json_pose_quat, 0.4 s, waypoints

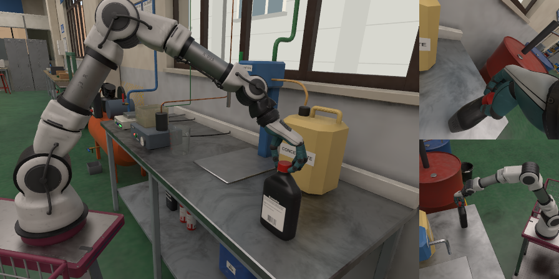R 456 -732 217, 1 0 -100, -19 -98 0, 26, tips 16 25 124, 24 61 124, 4 70 125, -13 62 121. Camera -250 -627 508, 94 16 -31, 18 -98 3
{"arm": {"position": [0.456, -0.732, 0.217], "rotation": [0.002, -0.995, 0.097, -0.002], "gripper": 0.026, "thumb": [0.016, 0.025, 0.124], "index": [0.024, 0.061, 0.124], "middle": [0.004, 0.070, 0.125], "ring": [-0.013, 0.062, 0.121]}}

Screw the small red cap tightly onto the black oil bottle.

{"arm": {"position": [0.457, -0.733, 0.206], "rotation": [0.002, -0.967, 0.256, 0.000], "gripper": 0.011, "thumb": [0.019, 0.063, 0.109], "index": [0.020, 0.043, 0.116], "middle": [0.005, 0.057, 0.121], "ring": [-0.012, 0.057, 0.119]}}
